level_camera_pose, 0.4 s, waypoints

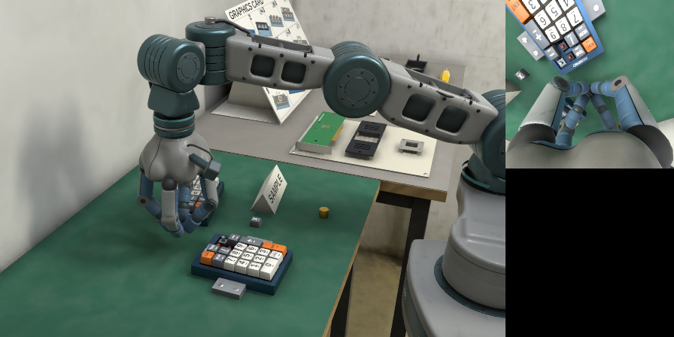R -111 480 739, -1 100 0, -99 -1 11, 12, tips 0 -15 156, 16 0 156, 0 16 156, -15 0 156. Base. Camera 530, 1 46 89, 100 -1 0
R472620435499600500401499511012t500500500i500500500m500500500r500500500 B500500500

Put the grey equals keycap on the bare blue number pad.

R482616431500600500419500441000t500506497i491500495m500491495r509500495
